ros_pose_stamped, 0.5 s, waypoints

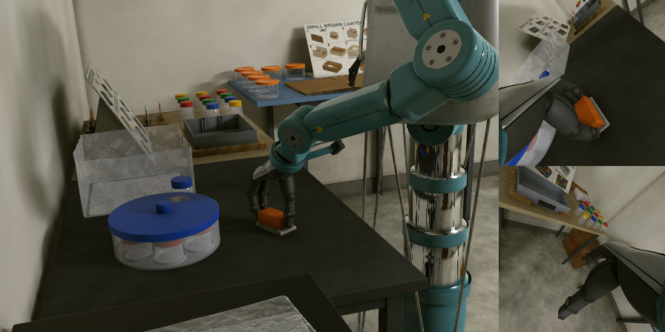R 356 -466 942, 0 0 -100, 100 0 0, 96, tips 15 -12 123, 21 106 124, 4 106 125. L 213 357 827, 0 0 -100, -96 29 0, 63, tips 15 -7 125, 24 -85 126, 6 -85 125. Base. Camera -342 1220 1262, 55 -78 -31, -83 -56 -6
right_pose: {position: {x: 0.3564, y: -0.4662, z: 0.9415}, orientation: {x: 0.707, y: 0.707, z: -0.001, w: 0.000}}
right_gripper: {position: 0.0960}
right_thumb: {thumb_x: 0.0150, thumb_y: -0.0120, thumb_z: 0.1231}
right_index: {index_x: 0.0212, index_y: 0.1056, index_z: 0.1243}
right_middle: {middle_x: 0.0040, middle_y: 0.1063, middle_z: 0.1253}
left_pose: {position: {x: 0.2129, y: 0.3572, z: 0.8269}, orientation: {x: -0.595, y: 0.804, z: 0.000, w: 0.001}}
left_gripper: {position: 0.0629}
left_thumb: {thumb_x: 0.0153, thumb_y: -0.0072, thumb_z: 0.1247}
left_index: {index_x: 0.0240, index_y: -0.0853, index_z: 0.1256}
left_middle: {middle_x: 0.0063, middle_y: -0.0849, middle_z: 0.1254}
base: {forward: 0.0000, left: 0.0000, turn_left: 0.000}

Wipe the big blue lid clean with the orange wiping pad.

right_pose: {position: {x: 0.3565, y: -0.4663, z: 0.9415}, orientation: {x: 0.707, y: 0.707, z: -0.001, w: 0.000}}
left_pose: {position: {x: 0.2364, y: 0.3761, z: 0.8919}, orientation: {x: -0.595, y: 0.804, z: 0.000, w: 0.001}}
left_gripper: {position: 0.0480}
left_thumb: {thumb_x: 0.0163, thumb_y: -0.0280, thumb_z: 0.1227}
left_index: {index_x: 0.0226, index_y: -0.0754, index_z: 0.1245}
left_middle: {middle_x: 0.0061, middle_y: -0.0739, middle_z: 0.1233}
